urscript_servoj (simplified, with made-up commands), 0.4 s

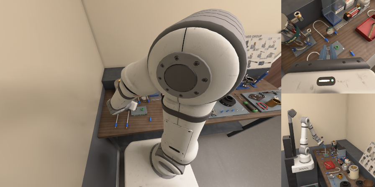R joints -48 6 143 -68 49 -43, 391 134 137, 58 -40 -71, -56 -83 0, 11. Torso joints 467. Camera 2 140 657, 66 -8 -75, -12 -99 0
servoj([-0.8375, 0.0970, 2.4996, -1.1806, 0.8590, -0.7492])
rq_move(230)
set_torso([0.467])

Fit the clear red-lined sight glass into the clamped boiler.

servoj([-0.8102, -0.0063, 2.4622, -1.1253, 0.8697, -0.9480])
rq_move(238)
